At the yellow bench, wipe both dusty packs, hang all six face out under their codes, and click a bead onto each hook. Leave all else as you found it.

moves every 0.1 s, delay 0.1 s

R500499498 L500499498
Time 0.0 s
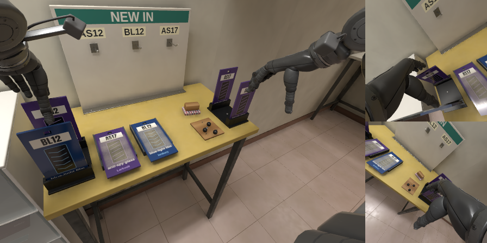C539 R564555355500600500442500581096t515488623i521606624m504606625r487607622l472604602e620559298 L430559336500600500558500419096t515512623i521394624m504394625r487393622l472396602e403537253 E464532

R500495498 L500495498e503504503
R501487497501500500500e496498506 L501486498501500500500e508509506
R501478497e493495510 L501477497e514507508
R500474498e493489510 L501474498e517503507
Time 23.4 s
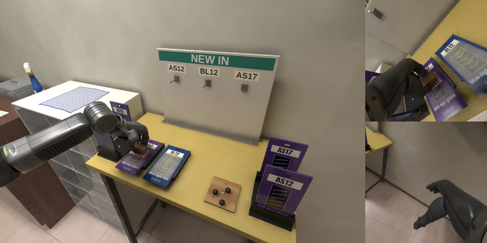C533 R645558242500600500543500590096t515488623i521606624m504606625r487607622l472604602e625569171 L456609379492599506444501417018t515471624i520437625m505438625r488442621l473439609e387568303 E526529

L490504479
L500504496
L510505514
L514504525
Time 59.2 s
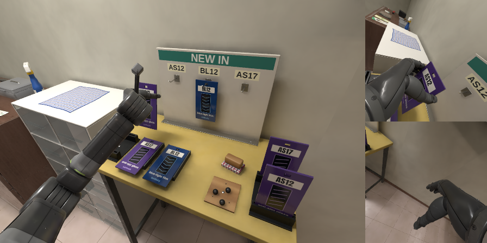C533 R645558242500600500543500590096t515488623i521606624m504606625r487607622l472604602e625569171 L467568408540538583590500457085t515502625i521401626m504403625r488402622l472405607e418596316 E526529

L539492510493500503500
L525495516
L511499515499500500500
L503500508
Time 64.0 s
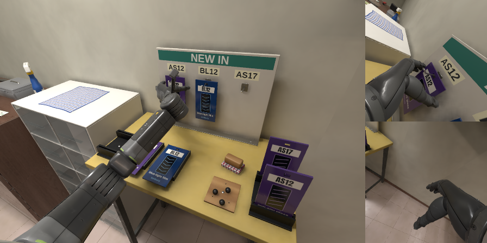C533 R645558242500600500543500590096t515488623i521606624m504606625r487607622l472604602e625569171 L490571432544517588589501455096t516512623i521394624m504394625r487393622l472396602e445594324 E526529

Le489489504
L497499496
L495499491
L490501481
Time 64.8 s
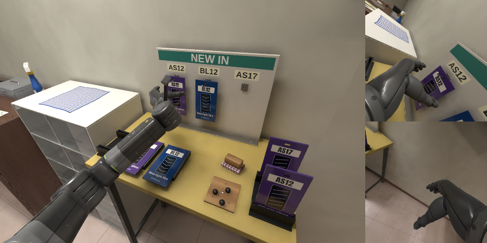C533 R645558242500600500543500590096t515488623i521606624m504606625r487607622l472604602e625569171 L484573418544518588590500455096t516512623i521394624m504394625r487393622l472396602e432596321 E526529

L494512461488500507500e483501494
L499515462484500508500e491499497
L501517463482500508500e497500499
L501516464482500508500e500499500
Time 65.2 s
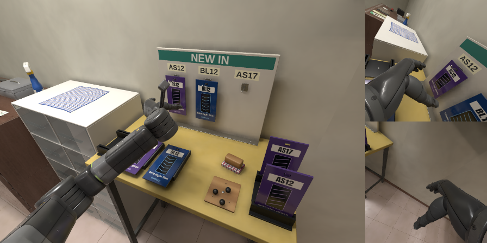C533 R645558242500600500543500590096t515488623i521606624m504606625r487607622l472604602e625569171 L482578402541537583590501456096t516512623i521394624m504394625r487393622l472396602e424598318 E526529

L501517464482500509500e503500501
L502517463482500509500e505500502
L502517464482500509500e505498504
L506513469485502507500e493475512
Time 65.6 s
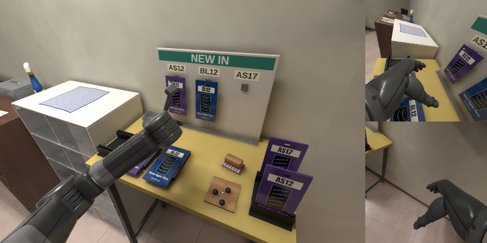C533 R645558242500600500543500590096t515488623i521606624m504606625r487607622l472604602e625569171 L482586388536558573590501456096t516512623i521394624m504394625r487393622l472396602e425598318 E526529

L503509477489501505500e478448519
L497509483490499505500e476440518
L495509485491499504500e484450512
L497508484490500504500e492457509
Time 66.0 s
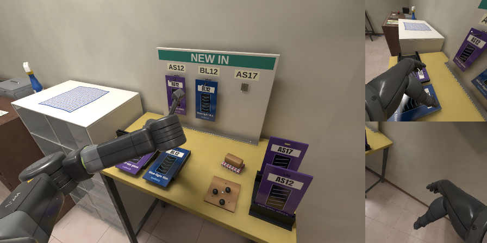C533 R645558242500600500543500590096t515488623i521606624m504606625r487607622l472604602e625569171 L483592376530574560590501455096t516512623i521394624m504394625r487393622l472396602e419582323 E526529

L497509482487500506500e495456508
L496509481484500508500e502456508
L496507483483499508500e506462507
L495507485482499508500e507470505
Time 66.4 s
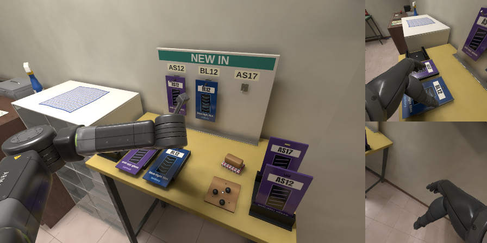C533 R645558242500600500543500590096t515488623i521606624m504606625r487607622l472604602e625569171 L482596368522586546590501456096t516512623i521394624m504394625r487393622l472396602e417564327 E526529

L496506487482500508500e508475504
L496507487482501509500e510478504
L495507487482500509500e509479503
L495506487482500508500e511483503
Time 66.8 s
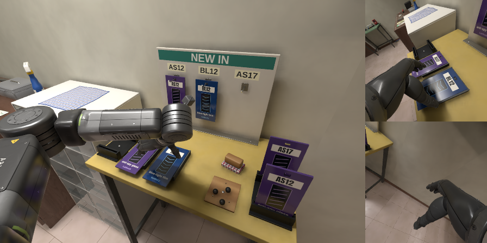C533 R645558241500600500543500590096t515488623i521606624m504606625r487607622l472604602e625569171 L480599362510597523590501456096t516512623i521394624m504394625r487393622l472396602e420553329 E526529

L495507488482500508500e512485503
L494508487482500509500e512487503
L495507488483500508500e512484502
L495507488484500507500e512488502
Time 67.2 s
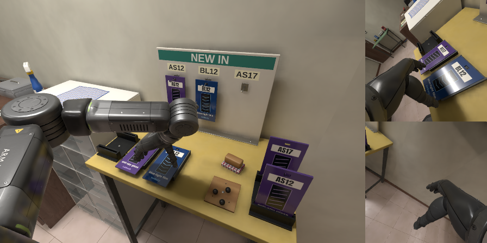C533 R645558242500600500543500590096t515488623i521606624m504606625r487607622l472604602e625569171 L477603355498600498590500456096t516512623i521394624m504394625r487393622l472396602e424546330 E526529

L497504493490500505500e509494502
Le504498501
L499500500500500500500
hold
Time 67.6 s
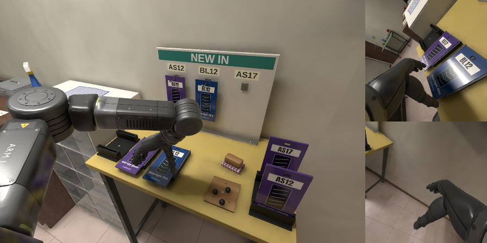C533 R645558242500600500543500590096t515488623i521606624m504606625r487607622l472604602e625569171 L476604352493599486590500456096t516512623i521394624m504394625r487393622l472396602e428543331 E526529

hold
hold
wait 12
L499516500e504500501
L499532500e509498502
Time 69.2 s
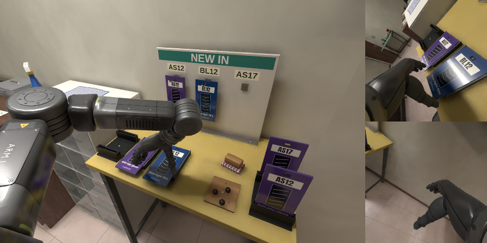C533 R645558242500600500543500590096t515488623i521606624m504606625r487607622l472604602e625569171 L476605352493599486590500456096t516512623i521394624m504394625r487393622l472396602e428543331 E526529

L499532500e509497502
L499521500e507501502
L499510500e503502501
L499504500
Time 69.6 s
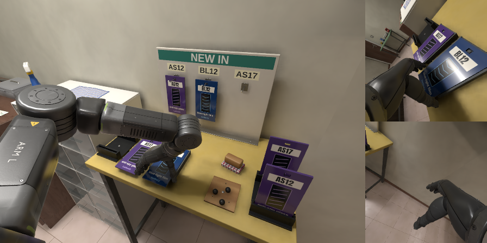C534 R645558241500600500543500590096t515488623i521606624m504606625r487607622l472604602e625569171 L476616352493599486590500456096t516512623i521394624m504394625r487393622l472396602e431542331 E526529

hold
hold
hold
Lt499489502i500505501m500505500r500505500l500503502
hold
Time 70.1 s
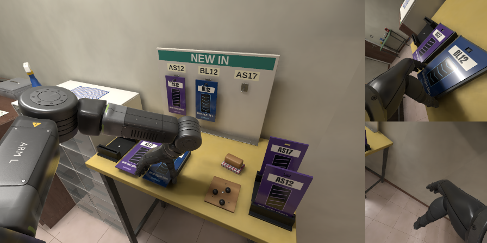C533 R645558242500600500543500590096t515488623i521606624m504606625r487607622l472604602e625569171 L476617353493599486590500456096t516512623i521395624m504394625r487393622l472396602e431543331 E526529

Li500505501m500505500r500505500l500503502
Lt500499500i500501500m500505500r500505500l500504502
Lm500505500r500505500
Lm500505500r500505500l500503501
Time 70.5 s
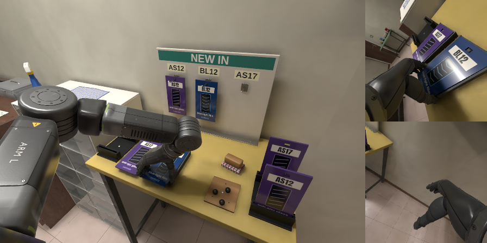C533 R645558242500600500543500590096t515488623i521606624m504606625r487607622l472604602e625569171 L476617353493599486590500456090t515504624i521399625m504401625r487401622l472401605e431543332 E526529

Lt500493501i500504501m500501500r500501500l500503502
Lt500482502i500509502m500502500r500501500
Lt500471501i500514502m500505500r500503500
Lt500471500i500513502m500507500
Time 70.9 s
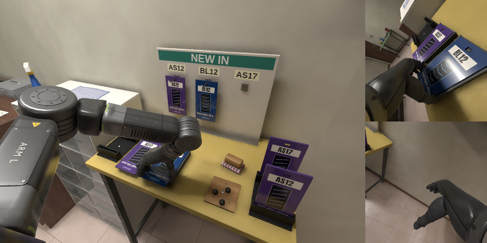C533 R645558242500600500543500590096t515488623i521606624m504606625r487607622l472604602e625569171 L476617353493599486590500456086t515503625i521401626m504402625r487402621l472404607e431543331 E526529

Li500513502m500508501r500505501l500501500
Lt500472500
hold
Lr501505501
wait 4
L498497500
L498494500
L499487501503500498500
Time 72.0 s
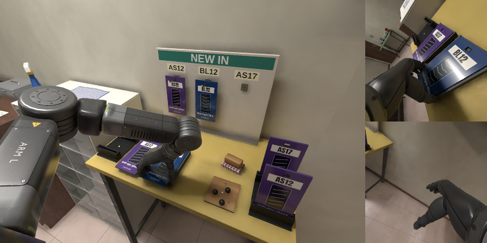C533 R645558242500600500543500590096t515488623i521606624m504606625r487607622l472604602e625569171 L476617352493599486590500456085t515502625i521402626m504402626r488402622l472405607e431543331 E526529

L499478502508500496500
L500472502511500494500
L500470501513500494500
L500476501511500495500
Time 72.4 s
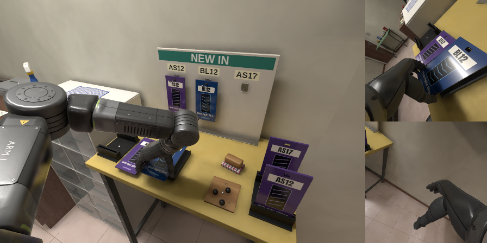C533 R645558242500600500543500590096t515488623i521606624m504606625r487607622l472604602e625569171 L477609353498600495590500456085t515501625i521402626m504402626r488402622l472405607e427540330 E526529

L500488501t499472500m500508500r500504501
hold
hold
hold
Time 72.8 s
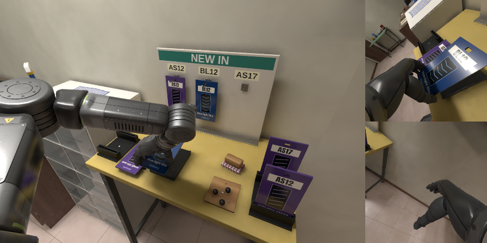C533 R645558242500600500543500590096t515488623i521606624m504606625r487607622l472604602e625569171 L477603354502600505590500456085t515501625i521402626m504402626r487401622l472405607e424537329 E526529

hold
L505496506507500496500e501495499
L512493513513500493500
L516491516516500492500
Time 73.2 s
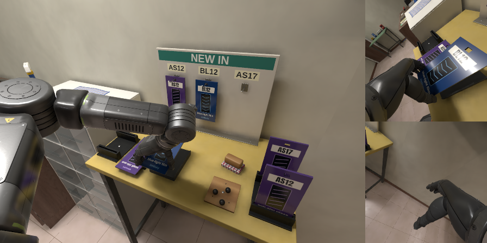C533 R645558242500600500543500590096t515488623i521606624m504606625r487607622l472604602e625569171 L478603355504600508590500456085t514501625i521402626m504402626r487401622l472405607e425537328 E526529

L516492517516500492500
L516492517517500491500
L516493516517500492500
L516493516517500492500
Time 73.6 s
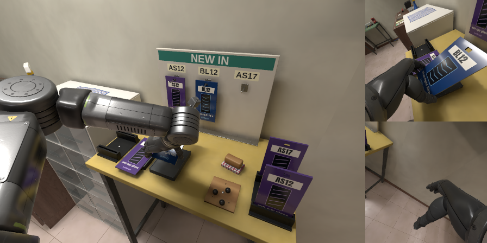C533 R645558242500600500543500590096t515488623i521606624m504606625r487607622l472604602e625569171 L485600363515594531590500456085t514501625i521402626m504402626r487401622l472405607e426537329 E526529

L516493517516500492500
L516493517516500491500e507511504
L516493517516500491500e505527506
L515493517517500491500e502539506
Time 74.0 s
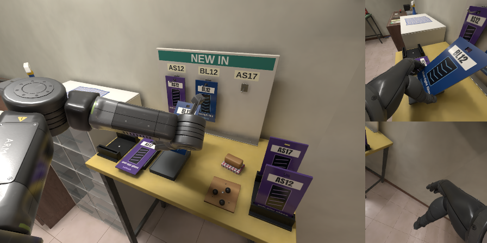C533 R645558242500600500543500590096t515488623i521606624m504606625r487607622l472604602e625569171 L493596371525582551590500456085t514501625i521402626m504402626r487401622l472405607e429538330 E526529

L515493518517499491500e503541505
L515494517517499492500e506539503
L516494517516500492500e508537502
L515493518516500492500e508533500
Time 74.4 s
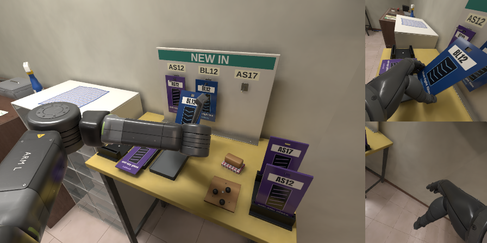C533 R645558242500600500543500590096t515488623i521606624m504606625r487607622l472604602e625569171 L500593378533567567590499457085t514501625i521402626m504402626r487401622l472405607e431554332 E526529

L515496519515500493500e509530500
L514496521510500495500e511524499
L511498521e512517500
L506498514e507509500
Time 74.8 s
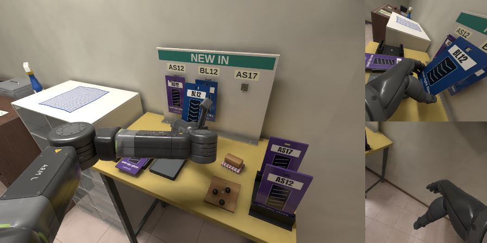C533 R645558242500600500543500590096t515488623i521606624m504606625r487607622l472604602e625569171 L507590386538547579590499457085t514501625i521402626m504402626r487401622l472405607e435567332 E526529

L501499505
hold
hold
hold
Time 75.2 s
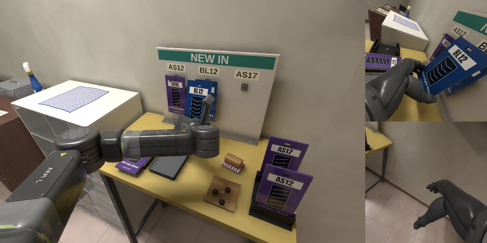C533 R645558242500600500543500590096t515488623i521606624m504606625r487607622l472604602e625569171 L509590391539546580590499457085t514501625i521402626m504402626r487401622l472405607e437569332 E526529

hold
L502502506t501473500r500504500e504506499
L505503511499500500500e508511499
L506505512e509512499
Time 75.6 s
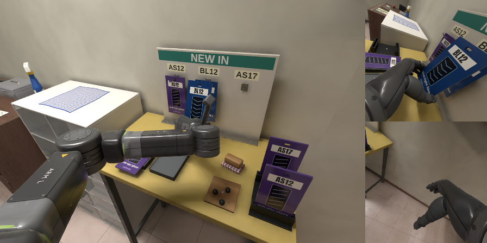C533 R645558242500600500543500590096t515488623i521606624m504606625r487607622l472604602e625569171 L510591392539546580590499457085t514501625i521402626m504402626r487401622l472405607e438570332 E526529

L504505509e507510499
L503504507e506509498
L502504507e505509498
L502504508502500499500e505510498
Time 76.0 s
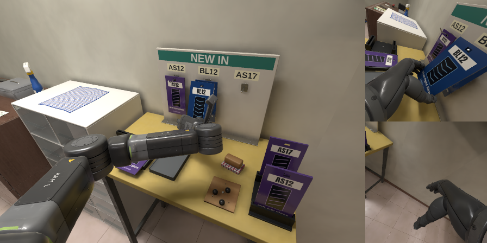C533 R645558242500600500543500590096t515488623i521606624m504606625r487607622l472604602e625569171 L512593396539547579590499456085t514501625i521402626m504402626r487401622l472405607e441575332 E526529

L503505508503500498500e505511498
L503504508504500498500r500505501e505511498
L503504508504500498500e505511497
L504503510506500497500e507513496
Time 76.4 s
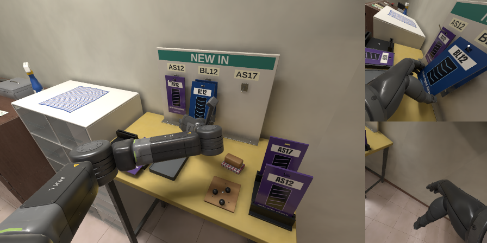C533 R645558242500600500543500590096t515488623i521606624m504606625r487607622l472604602e625569171 L514595400540543581590499457085t515501625i521402626m504402626r487401622l472405607e443578331 E526529

L505503512508500496500e508516495
L505503513509500496500e510519494
L505502514509500496500e511518493
L506502514509500495500e512517493
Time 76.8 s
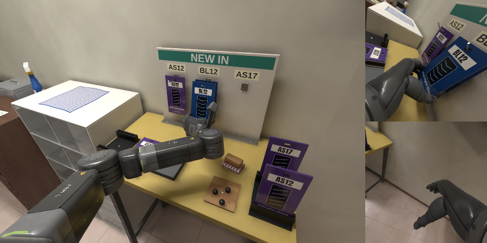C533 R645558242500600500543500590096t515488623i521606624m504606625r487607622l472604602e625569171 L516596405542532585590499456085t515501625i521402626m504402626r487401622l472405607e446585329 E526529

L506502513509500495500e512516493
L505503512507500496500e512513494
L504502510506500498500e510509495
hold
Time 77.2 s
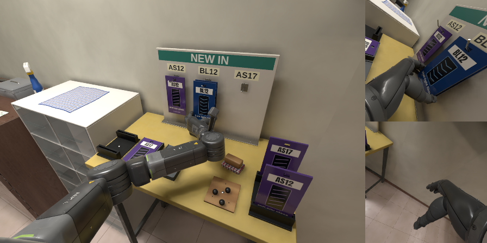C533 R645558242500600500543500590096t515488623i521606624m504606625r487607622l472604602e624569171 L519597411543520588590499456085t515501625i521402626m504402626r487401622l472405607e451591326 E526529

L500500501501500499500
hold
hold
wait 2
R499499506504506500500 Lt500486501i500506501m500504500r500502500
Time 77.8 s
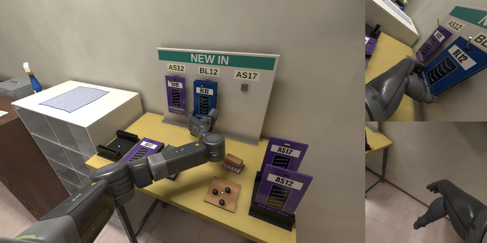C533 R645558242500600500543500590096t515488623i521606624m504606625r487607622l472604602e625569171 L520598412543518588590499456085t515501625i521402626m504402626r487401622l472405607e452592325 E526529

R500499512509512501500 Lt500499500i500501500m500501500r500500501
R501502514510516502500 Lt500501500i500499500m500499500r500499500l500499500
R501504512508516503500 L498499499t500501500i500499500m500498500r500498500
R501506510507517504500 L496499495t500501500i500498500m500497500r500498500
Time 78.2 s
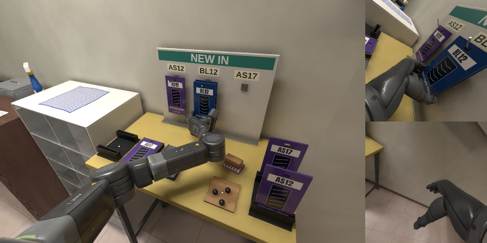C533 R646559246499600510555492583096t515488623i521606624m504606625r487607622l472604602e624571171 L520597412543518588590499456088t514504624i521401625m504401626r487401622l472405607e452592325 E526529

R501506509508517504500 L493498489t500502500i500498500m500497500r500497500l500497499e492509495
R501505509508516504500 L488494479t501508499i500495499m500495500r500494500l500493497e486517491
R501504510508516504500 L484490469l500492496e482522487
R501504510509516503500 L481485466l500493496e481522485
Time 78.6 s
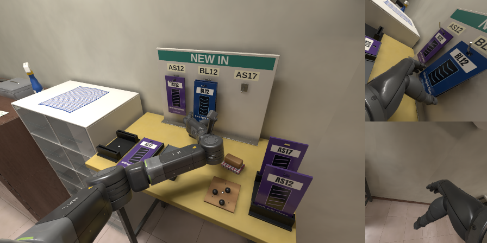C533 R647562251497598521574488566096t515488623i521606624m504606625r487607622l472604602e623574171 L517597407543518588590499456096t515507624i521397625m504397626r487396622l472401605e449596323 E526529

R502504510510516503500 L478480467l500496498e482522483
R502504510510515504500 L472474475m500499500e480514487
R502503511511514504500 L467467482
R501503511511514503500 L465462488
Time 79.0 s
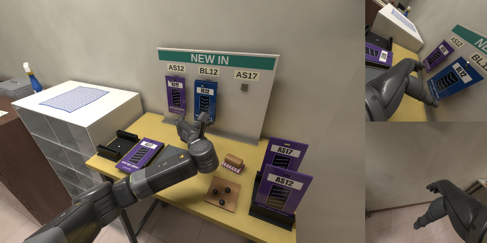C533 R648564256498594535588485546096t515488623i521606624m504606625r487607622l472604602e623577171 L508589394543518588590499456096t515512623i521395624m504394626r487393622l472395602e441604318 E526529

R501502511512514503500 L465462490
R502502511512513503500 L464461491e472484504
R502502511513512503500 L466463491e474483503
R502502511514512503500 L479476495e484489502
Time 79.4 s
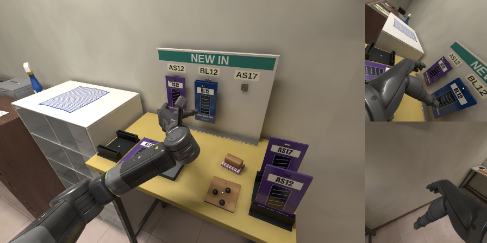C533 R650565261502587550595484525096t515488623i521606624m504606625r487607622l472604602e622580171 L494573390543518588590499456096t515512623i521395624m504394626r487393622l472395602e429600318 E526529

R502502510514512503500 L492490498
R503504510514511504500
R503504509515510504500
R503505508516509503500e492517501 L499500500
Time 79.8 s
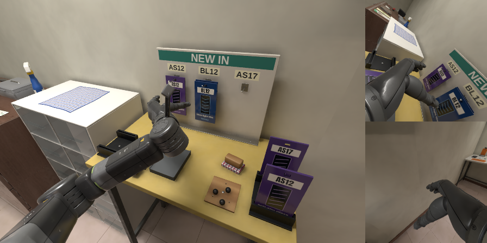C533 R651566266508575565599486505096t515488623i521606624m504606625r487607622l472604602e621584172 L489567388543518588590499456096t515512623i521395624m504394626r487393622l472395602e425597319 E526529

R503505506516509503500e490521501
R503507504516509503500e488524503
R504508503516509503500
R505512500516509503500
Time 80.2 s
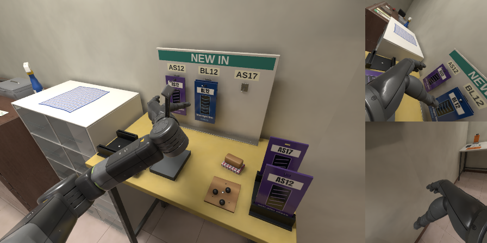C533 R653568269514559580599491489096t515488623i521606624m504606625r487607622l472604602e617593173 L489567388543518588590499456096t515512623i521395624m504394626r487393622l472395602e425597319 E526529

R506513497516509502500
R508516491516509501500
R509519485516509501500
R509523476515510499500
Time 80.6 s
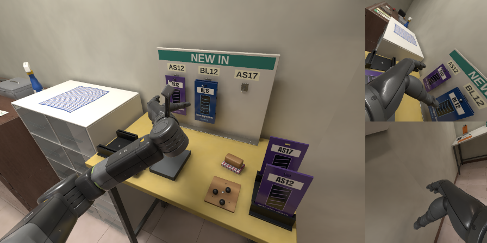C533 R656573268523540589597498475096t515488623i521606624m504606625r487607622l472604602e607607175 L489567388543518588590499456096t515512623i521395624m504394626r487393622l472395602e425597318 E526529

R509525468514510497500
R507526460511510495500e440529486
R505524457509510495500e443520485
R502514471505507496500
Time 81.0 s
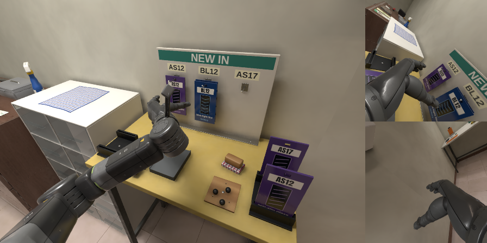C533 R661582256537521591593501462096t515488623i521606624m504606625r487607622l472604602e585622171 L489567388543518588590499456096t515512623i521395624m504394626r487393622l472395602e425597318 E526529

R500505489
R500500500
hold
hold
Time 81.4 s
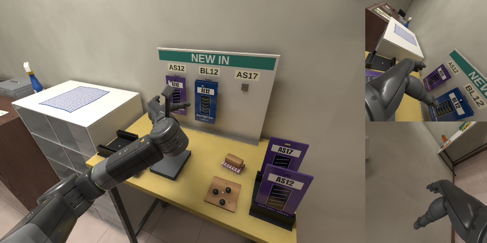C533 R662586248543515589590500457096t515488623i521606624m504606625r487607622l472604602e575625169 L489567388543518588590499456096t515512623i521395624m504394626r487393622l472395602e426597319 E526529

hold
hold
R500498501 L500499501
hold
hold
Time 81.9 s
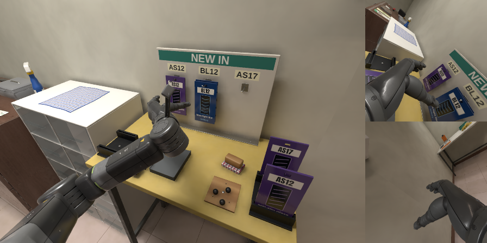C533 R662586248543516589590500457096t515488623i521606624m504606625r487607622l472604602e576625169 L489567388543518588590499456096t515512623i521395624m504394626r487393622l472395602e426597319 E526529

L500500500
hold
B500502500
B500507500
B500516500
B500525500
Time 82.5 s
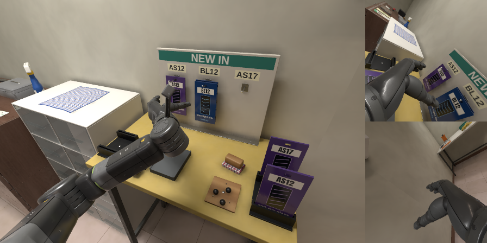C533 R662586248543516589590500457096t515488623i521606624m504606625r487607622l472604602e575625170 L489567388543518588590499456096t515512623i521395624m504394626r487393622l472395602e425597319 E526529

B500533499
B500541499
B500547499
B500554500
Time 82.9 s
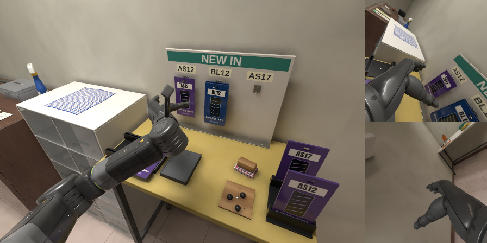C533 R661586249543516589590500457096t515488623i521606624m504606625r487607622l472604602e575625170 L489567389543518588590499456096t515512623i521395624m504394626r487393622l472395602e425597319 E526529

B500559500
B500565500
B500568499
B500570499
